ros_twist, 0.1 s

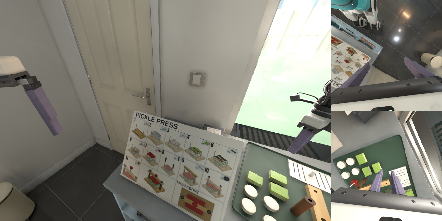R 504 -513 150, 0 1 -100, 43 -90 -1, 28. L 360 355 334, 0 0 -100, -29 96 0, 128. Base. Camera 160 3 522, 86 3 -51, 3 -100 0

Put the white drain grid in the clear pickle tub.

right_twist: {linear: {x: -0.032, y: -0.171, z: -0.123}, angular: {x: 0.00, y: 0.00, z: -0.08}}
right_gripper: {position: 0.028}
left_twist: {linear: {x: 0.000, y: 0.000, z: 0.000}, angular: {x: 0.00, y: 0.00, z: 0.00}}
left_gripper: {position: 0.128}
cmd_vel: {linear: {x: 0.000, y: 0.000}, angular: {z: 0.00}}
